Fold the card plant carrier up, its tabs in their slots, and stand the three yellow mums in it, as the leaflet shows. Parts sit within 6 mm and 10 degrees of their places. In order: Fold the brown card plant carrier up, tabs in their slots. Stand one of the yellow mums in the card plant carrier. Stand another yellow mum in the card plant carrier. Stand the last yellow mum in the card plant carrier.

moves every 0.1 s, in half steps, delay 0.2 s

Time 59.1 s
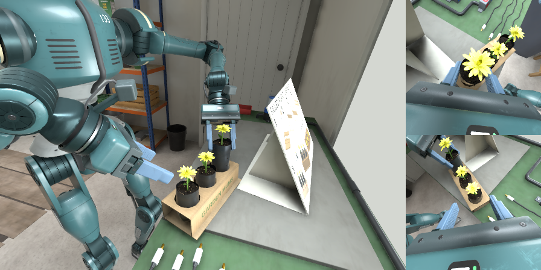C528 R476556322559571539555500417072e380553285 L510570361504571430400500494053e507516474

L500536500
L500522500500500500516
L501510502
hold
hold
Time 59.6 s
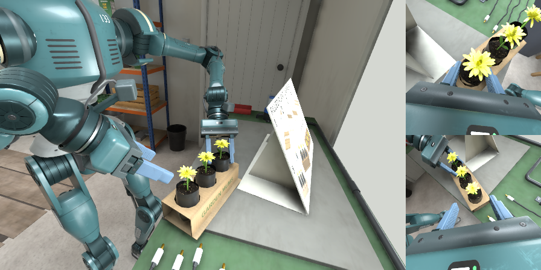C528 R476556322559571539555500417072e380553285 L510581361504571429400500494063e506521472

L500500500
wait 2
L497476520
L498452540500500500503
L498436550
L496434548
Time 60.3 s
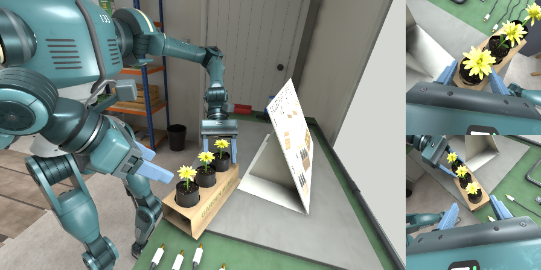C528 R476556322559571539555500417072e380553285 L510580363504571430400500494069e506520474

L497426542
L498416540
L498412540
L498418537498500501500
L499448521
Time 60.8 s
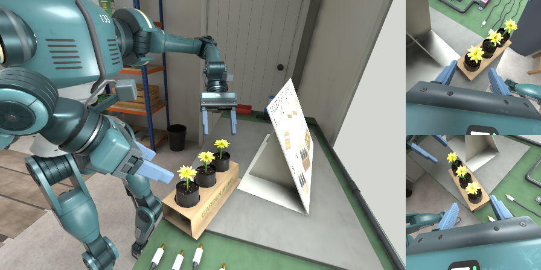C528 R476556322559571539555500417072e380553285 L510559376504571430400500494072e498509490

L499482508
L500500500
hold
hold
hold
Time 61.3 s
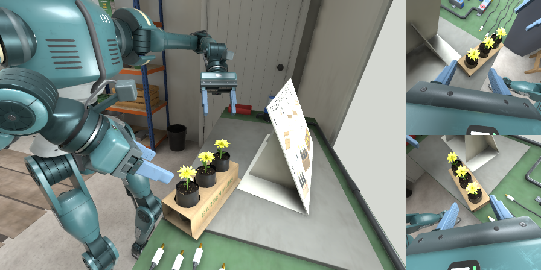C528 R476556322559571539555500417072e380553285 L509550380504571429400500494072e495507493

hold
hold
hold
hold
hold
